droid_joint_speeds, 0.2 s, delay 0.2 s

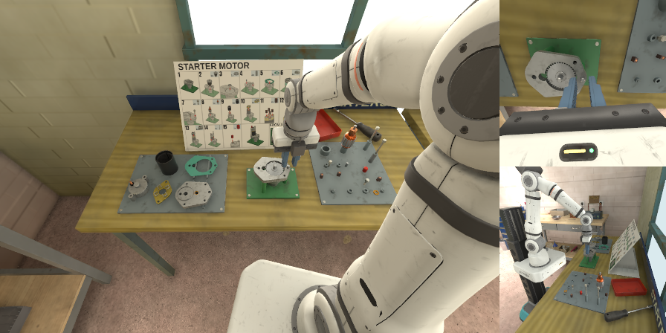R joints -22 7 124 0 49 2, 419 148 105, 0 0 -100, 34 -94 0, 19. Torso joints 407. Camera -3 167 605, 60 14 -79, 23 -97 0

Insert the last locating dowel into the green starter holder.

[0.02, -0.04, -0.05, 0.00, 0.09, 0.15, 0.80, 0.000]
